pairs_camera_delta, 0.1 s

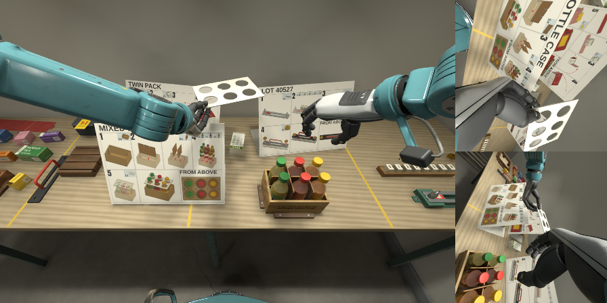R 211 -38 414, 16 41 90, -79 -49 37, 41, tips 15 19 125, 24 75 126, 7 75 125. L -65 -124 525, 39 -68 63, 0 -68 -73, 0, tips 15 -39 124, 24 -53 125, 7 -52 125. Base. Head 0 48. Camera 649, 0 -67 -74

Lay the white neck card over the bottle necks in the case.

R: position x=+0 y=+0 z=+0 grip=+1 thumb thumb_x=+0 thumb_y=+0 thumb_z=+0 index index_x=+0 index_y=+0 index_z=-1 middle middle_x=+0 middle_y=+0 middle_z=+0 | L: position x=+11 y=+11 z=+0 rotation rx=+0.0 ry=+0.7 rz=+0.7 thumb thumb_x=+0 thumb_y=-10 thumb_z=-4 index index_x=-1 index_y=+4 index_z=-2 middle middle_x=-1 middle_y=+5 middle_z=-2 | base forward=+0 left=+0 turn_left=+0.0 | head pan=-0.1 tilt=+0.0
